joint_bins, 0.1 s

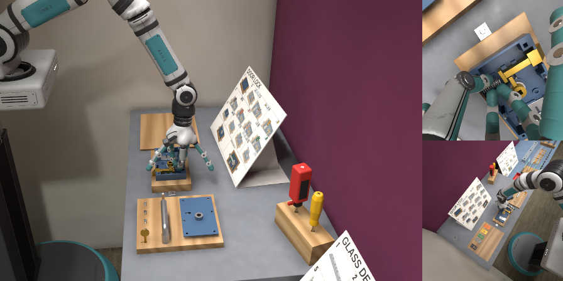R joints 11 53 98 -12 33 -91, 560 -123 885, -10 -10 -99, -3 99 -10, 10, tips 0 -13 147, 102 -33 138, 8 11 147, -7 10 147, -102 -33 138. Torso joints 826. Base. Camera 452 -1350 1713, 15 85 -51, 99 -16 2

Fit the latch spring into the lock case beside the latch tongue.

128 126 134 125 118 131 0 128 128 128 128 128 128 128 128 128 128 128 128 128 128 128 128 128 128 128
